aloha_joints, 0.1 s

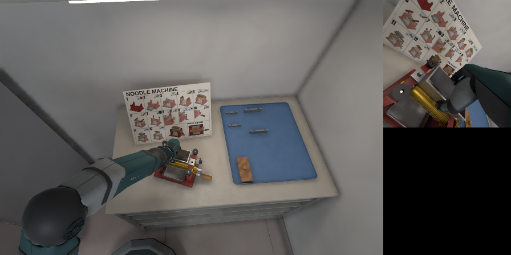R joints 63 32 109 0 -15, 327 -516 150, -12 -12 -99, 63 -78 2, 25, tips 15 19 124, 15 73 125, 6 45 63. Torso joints 657. Base. Camera -35 -354 1012, 44 -30 -85, -56 -83 0
[1.103, 0.558, 1.906, -0.004, -0.267, 0.26, 0.015, 0.019, 0.124, 0.015, 0.073, 0.125, 0.006, 0.045, 0.063, 0.657, 0.000, 0.000, 0.000]

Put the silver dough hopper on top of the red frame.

[1.103, 0.559, 1.907, -0.005, -0.267, 0.11, 0.015, 0.024, 0.123, 0.015, 0.068, 0.124, 0.006, 0.045, 0.063, 0.657, 0.000, 0.000, 0.000]
